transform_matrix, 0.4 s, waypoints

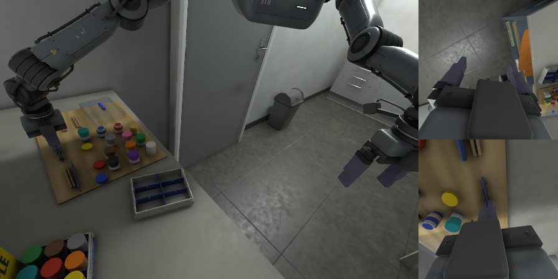R 358 -742 31, 0 0 -100, 58 -82 0, 1. L 637 75 235, 0 0 -100, 0 -100 0, 94. Base. Camera 876 -345 527, -76 16 -63, 9 99 14
right matrix: 0.816 0.578 0.000 0.358 0.578 -0.816 0.004 -0.742 0.003 -0.003 -1.000 0.031; gripper: 0.001
left matrix: 1.000 0.000 0.000 0.637 0.000 -1.000 0.000 0.075 0.000 0.000 -1.000 0.235; gripper: 0.094
base: 0.000 0.000 0.000

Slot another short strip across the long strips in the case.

right matrix: 0.821 0.571 0.000 0.364 0.571 -0.821 0.005 -0.725 0.003 -0.004 -1.000 0.073; gripper: 0.000
